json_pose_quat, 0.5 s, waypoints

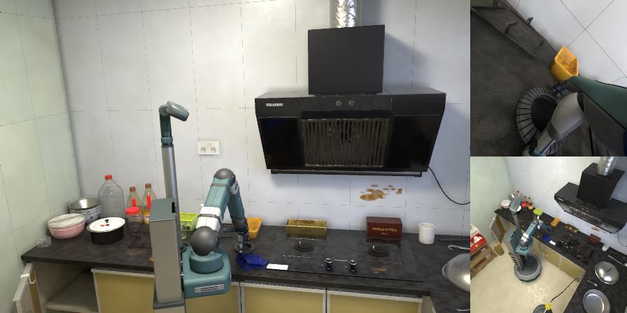R 300 560 13, 0 0 -100, 42 91 0, 96, tips 15 -21 119, 21 114 119, 4 110 124. Base. Camera -9 -1489 1041, 13 96 -23, 99 -15 -5
{"arm": {"position": [0.300, 0.560, 0.013], "rotation": [0.001, 0.213, 0.977, 0.001], "gripper": 0.096, "thumb": [0.015, -0.021, 0.119], "index": [0.021, 0.114, 0.119], "middle": [0.004, 0.110, 0.124]}, "base": [0.000, 0.000, 0.000]}

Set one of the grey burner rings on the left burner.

{"arm": {"position": [0.302, 0.560, 0.037], "thumb": [0.014, 0.009, 0.125], "index": [0.021, 0.093, 0.125], "middle": [0.004, 0.097, 0.125]}}
